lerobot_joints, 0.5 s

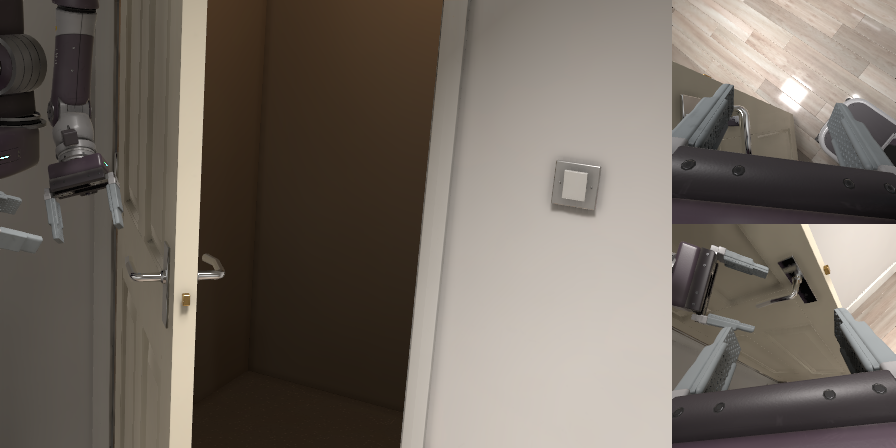R joints 18 -4 88 97 -86 -70 -159, 305 -47 1145, 33 88 -34, 82 -45 -36, 94. L joints 1 -12 73 123 145 42 -33, 307 110 1106, 49 -37 -79, -83 -47 -30, 94. Torso joints 930. Camera 1375 -1185 1574, -41 88 -26, 90 44 7
{"right_j1.pos": 17.6, "right_j2.pos": -3.7, "right_j3.pos": 87.8, "right_j4.pos": 97.5, "right_j5.pos": -86.2, "right_j6.pos": -70.1, "right_j7.pos": -159.2, "right_grip.pos": 100, "left_j1.pos": 1.5, "left_j2.pos": -11.8, "left_j3.pos": 72.9, "left_j4.pos": 123.4, "left_j5.pos": 144.9, "left_j6.pos": 41.8, "left_j7.pos": -33.1, "left_grip.pos": 100, "t1.pos": 929.8}

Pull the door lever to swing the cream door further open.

{"done": true}
